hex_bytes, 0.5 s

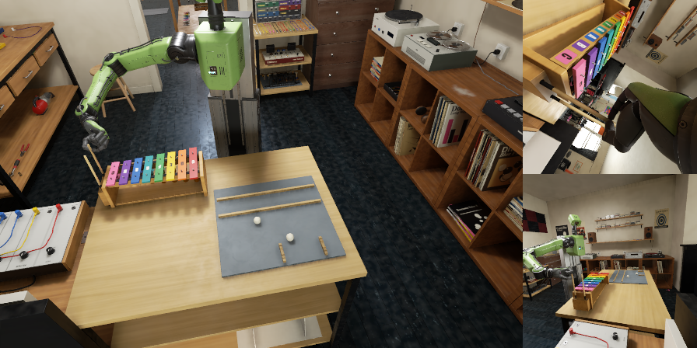R -693 748 972, -13 14 -98, 99 3 -12, 0, tips 18 36 107, 19 54 109, 7 46 62, -10 43 56. Base. Camera 981, -2 68 74, 100 3 0

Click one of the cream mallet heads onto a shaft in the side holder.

800800800800800800D957FE78C80A7E48B07F68007EC8558007F983B800800800
